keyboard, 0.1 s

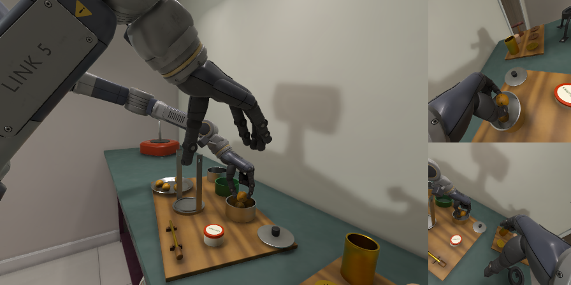R 13 69 323, 6 97 23, 86 -16 48, 96, tips 15 -12 123, 21 106 124, 4 106 125, -13 107 122, -28 104 102. L 93 271 595, 7 98 -17, -93 13 35, 14, tips 15 -27 124, 15 -67 125, 7 -45 63, -10 -42 56, -22 -41 51. Base. Camera 360, 0 18 98, 100 -2 0

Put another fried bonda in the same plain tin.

L> f9 x13
